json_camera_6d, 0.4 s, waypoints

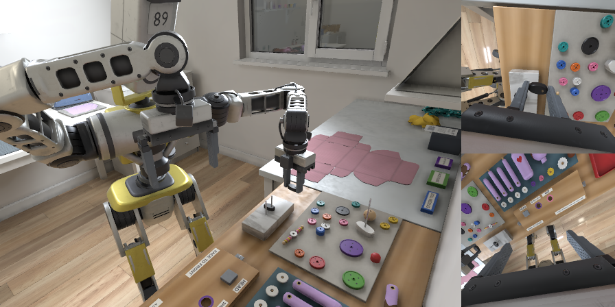R -85 30 535, 6 89 45, -84 28 -45, 110. L 189 97 870, 6 89 45, 64 31 -70, 36. Base. Camera 1369, -6 -89 -45
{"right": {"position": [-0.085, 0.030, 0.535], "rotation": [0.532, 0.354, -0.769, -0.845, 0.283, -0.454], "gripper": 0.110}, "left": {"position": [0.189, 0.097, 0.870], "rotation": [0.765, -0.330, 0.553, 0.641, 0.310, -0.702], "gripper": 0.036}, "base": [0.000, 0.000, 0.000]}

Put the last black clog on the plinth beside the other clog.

{"right": {"position": [-0.085, 0.031, 0.535], "rotation": [0.532, 0.355, -0.769, -0.845, 0.283, -0.454], "gripper": 0.110}, "left": {"position": [0.096, 0.112, 0.833], "rotation": [0.642, -0.375, 0.669, 0.764, 0.247, -0.596], "gripper": 0.026}, "base": [0.000, 0.000, 0.000]}
